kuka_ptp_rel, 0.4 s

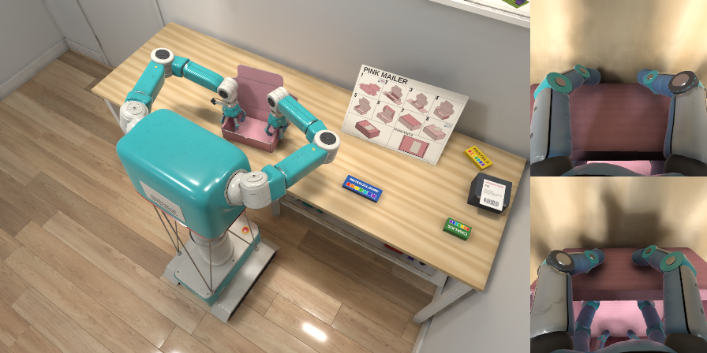R joints 79 35 -68 95 82 -89 -72, 459 -78 45, -1 5 -100, -83 56 3, 44, tips 0 -28 123, 27 0 123, 0 29 123, -29 0 123. L joints 83 46 -83 110 -96 78 137, 418 134 15, 0 0 -100, 55 83 0, 56, tips 0 34 123, 33 0 123, 0 -35 123, -36 0 123. Torso joints 326. Base. Camera -380 -684 1322, 41 34 -84, 58 -82 -5

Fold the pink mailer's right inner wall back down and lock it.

R: PTP_REL {A1 0.24, A2 -0.46, A3 -0.35, A4 -0.44, A5 -0.17, A6 -0.54, A7 0.08}
R: GRIP(42.9)
R: SET_index({index_x 1.3, index_y 0.0, index_z -0.3})
L: PTP_REL {A1 -0.05, A2 0.04, A3 -0.02, A4 -0.04, A5 -0.03, A6 -0.05, A7 -0.08}
L: GRIP(58.8)
L: SET_middle({middle_x 0.0, middle_y 1.0, middle_z 0.9})
L: SET_ring({ring_x 2.0, ring_y 0.0, ring_z 0.8})
